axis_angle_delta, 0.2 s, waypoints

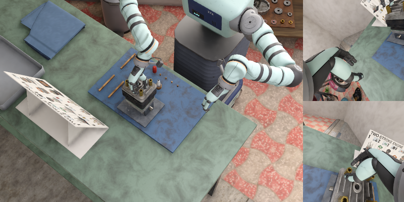R 641 33 252, 1 32 -95, 95 -31 -10, 17, tips 13 18 104, 13 59 105, 5 37 62. L 538 306 286, 0 0 -100, -99 17 0, 34, tips 13 -16 104, 17 -63 105, 4 -63 105. Base. Camera 1276 623 1719, -37 -31 -87, -62 79 -2

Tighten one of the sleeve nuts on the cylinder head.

right position: 0.1 -0.2 0.2; rotation: 0.73 -0.11 0.67 8.9; gripper: 0.1; thumb: 0.1 1.4 -0.3; index: 0.2 -1.4 -0.4; middle: 0.0 0.0 -0.2
left position: 0.0 0.0 0.0; gripper: 3.4; thumb: 0.0 0.0 0.0; index: 0.0 0.0 0.0; middle: 0.0 0.1 0.0
base: 0.0 0.0 0.0
